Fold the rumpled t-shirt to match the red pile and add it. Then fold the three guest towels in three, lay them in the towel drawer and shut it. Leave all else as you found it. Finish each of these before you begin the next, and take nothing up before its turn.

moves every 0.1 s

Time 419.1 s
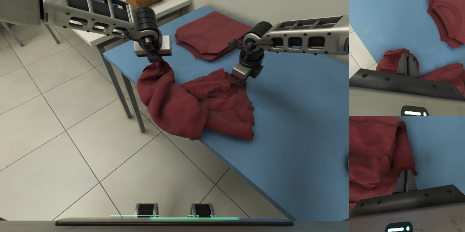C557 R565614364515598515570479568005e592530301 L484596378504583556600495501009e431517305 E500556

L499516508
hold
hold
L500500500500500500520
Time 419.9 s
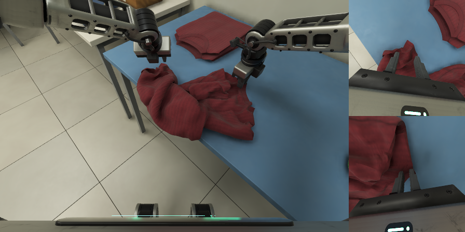C557 R566611362514598515572480566023e593528300 L483594377504584555600496500040e432519305 E500556

R504466489501508501500 L496463489495502500500
R504467489501508501508 L496464488494502500500
R504468489501508501500 L496464488494503500500
R504467489501508501509 L496464488494503500500
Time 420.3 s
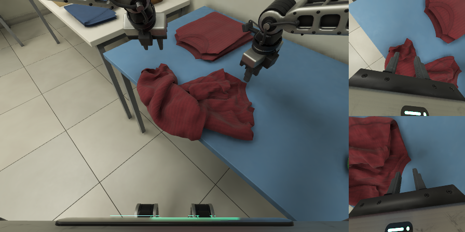C557 R568597357515598515580479556040e600520295 L481578372506588547600495496040e426509302 E500556

R503466489501509501500 L496464488494502500500
R503469488501509501500 L494466487494502500500
R504476485500508502500 L484478481494501501500
R504483481498508503500 L473491473493499501500e475488485
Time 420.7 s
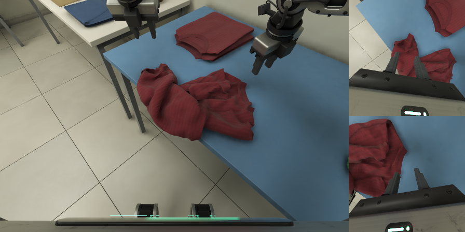C557 R569584351514598514587481545040e605514290 L476566364506592539600495495040e420503298 E500556

R503486480498508503500e511492487 L469497470493499501500
R503487479498508503500e510491487 L469497470493499501500
R503487479498508503500e511494486 L468497469492499501500
R503487480498508503500 L468496469492499502500
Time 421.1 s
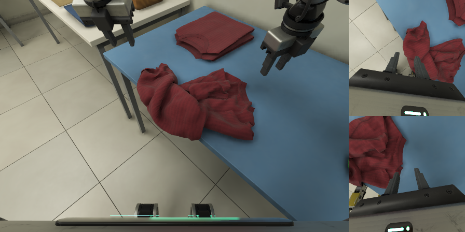C557 R571578342511599510593487534040e611511284 L462564350505596529600496496040e407499289 E500556

R503486480498508503500 L468496469493499502500
R504486480498508503500 L469497469493499501500
R504487479497508503500 L469497469493498501500
R503487479498508503500 L468497470492498502500
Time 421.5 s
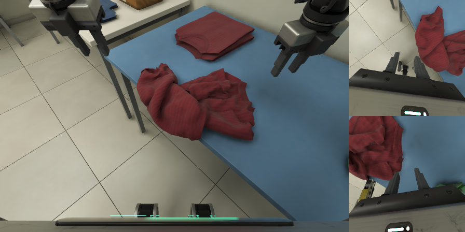C557 R573572333507600506597492522040e616510277 L449562336503598519600497499040e395500279 E500556

R503486480498508503500 L468497470492499502500
R503486480498508503500 L468497469493499501500
R503487480498508503500 L468496469493499501500
R503486480498508503500 L468496469492499501500e482506473
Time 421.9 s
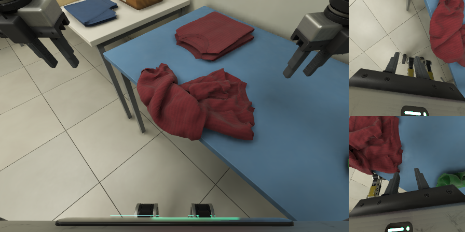C557 R574565324503600503599497510040e621510270 L435560322502600508600498500040e385504267 E500556

R503486480498508503500 L469496470492499502500
R503488481498507502500 L471496472493498502500
R502493488498504501500 L481498483
L494500494
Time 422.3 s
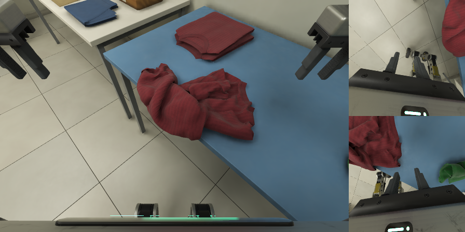C557 R575561317500600500600500502040e624511264 L425559312500600501600500502040e379507257 E500556

L500501500499500501500
R500500501500500500500 L500500501
hold
hold
hold
